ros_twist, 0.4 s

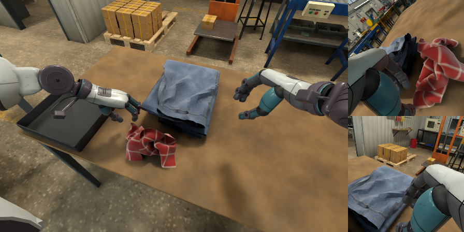R 582 -49 222, 1 46 -89, 94 29 16, 42, tips 21 27 153, 30 89 154, 6 89 154. L 517 333 74, 16 -10 -98, -46 87 -17, 34, tips 21 -31 153, 30 -86 155, 6 -85 154. Base. Head 20 52. Camera 209 26 580, 58 21 -78, 34 -94 0

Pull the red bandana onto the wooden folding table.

right_twist: {linear: {x: 0.000, y: 0.000, z: 0.000}, angular: {x: 0.00, y: 0.00, z: 0.00}}
right_gripper: {position: 0.042}
right_thumb: {thumb_x: 0.000, thumb_y: 0.000, thumb_z: 0.000}
right_index: {index_x: 0.000, index_y: 0.000, index_z: 0.000}
right_middle: {middle_x: 0.000, middle_y: 0.000, middle_z: 0.000}
left_twist: {linear: {x: 0.012, y: -0.013, z: -0.076}, angular: {x: -0.13, y: -0.13, z: 0.13}}
left_gripper: {position: 0.036}
left_thumb: {thumb_x: 0.000, thumb_y: 0.000, thumb_z: 0.000}
left_index: {index_x: 0.000, index_y: 0.000, index_z: 0.000}
left_middle: {middle_x: 0.000, middle_y: 0.000, middle_z: 0.000}
cmd_vel: {linear: {x: 0.000, y: 0.000}, angular: {z: 0.000}}
head: {pan: 0.00, tilt: 0.00}
